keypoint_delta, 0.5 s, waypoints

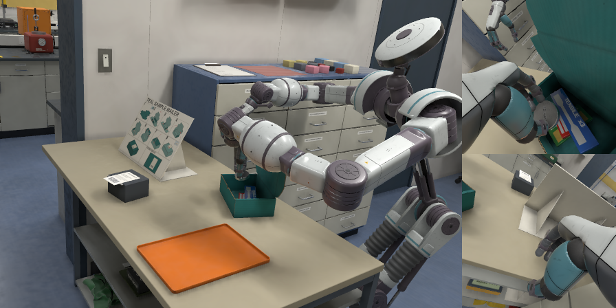R 74 621 1975, -5 100 -3, -92 -6 -40, 50, tips 21 23 153, 30 93 155, 6 94 154. L 92 621 1565, 9 100 -1, -6 0 -100, 32, tips 21 -33 152, 34 -88 154, 8 -82 153. Base. Camera 759, 3 33 94, 100 -9 0

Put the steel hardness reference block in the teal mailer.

R501499499495500499503500502t500500500i500499500 L542517504502499518500499488t504467488i497517496m500512496 B500500500
